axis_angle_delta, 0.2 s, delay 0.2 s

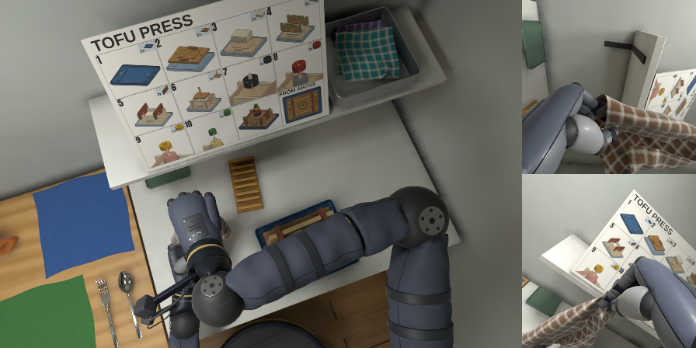R 539 -16 466, 37 -1 -93, 93 -1 37, 0, tips 5 46 124, 18 43 123, 6 47 62, -10 43 56, -22 42 51. L 536 6 260, 38 -67 64, -92 -21 33, 0, tips 16 -42 122, 17 -54 123, 7 -45 63, -11 -42 56, -22 -42 51. Base. Camera 350 -78 1180, 27 -12 -96, -38 -92 1

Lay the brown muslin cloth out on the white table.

right position: 0.0 -0.9 -0.5; rotation: 0.58 0.66 0.49 1.8; gripper: 0.0; thumb: 1.1 1.5 -0.4; index: 0.2 -0.9 -0.4; middle: 0.0 -0.2 0.0; ring: 0.0 0.0 0.0; little: 0.1 -0.1 0.0
left position: 0.2 1.3 0.0; rotation: 0.92 -0.02 -0.40 7.1; thumb: 0.1 -0.6 -0.2; index: 0.1 0.6 -0.2; middle: 0.0 0.0 0.0; ring: 0.0 -0.1 0.0; little: 0.0 0.0 0.0
base: 0.0 0.0 0.0
